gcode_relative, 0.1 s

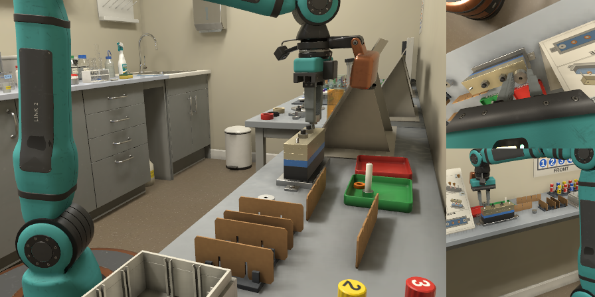R 477 431 110, 0 0 -100, -26 96 0, 26. Camera 952 -253 244, -73 65 -24, 67 74 -4

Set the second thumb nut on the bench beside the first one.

G91 G1 X5.0 Y-14.4 Z6.0 A0.0 B0.0 C-2.8 S20.0
